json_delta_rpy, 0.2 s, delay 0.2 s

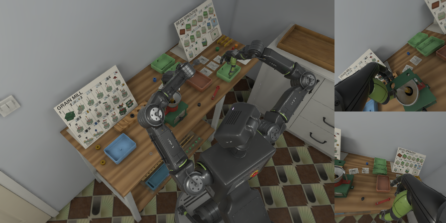R 439 -311 319, 4 25 -97, 98 -18 -1, 53, tips 15 0 125, 15 92 125, 7 44 74, -10 40 66, -21 39 60. L 527 -16 271, 0 1 -100, -97 -24 0, 23, tips 15 -27 124, 24 -65 125, 6 -64 125, -10 -42 56, -22 -41 51. Base. Camera -218 490 1287, 49 -31 -81, -55 -83 -1

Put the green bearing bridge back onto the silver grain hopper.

{"left": {"position": {"x": 0.0, "y": -0.4, "z": -0.5}, "grip": 0.08}}
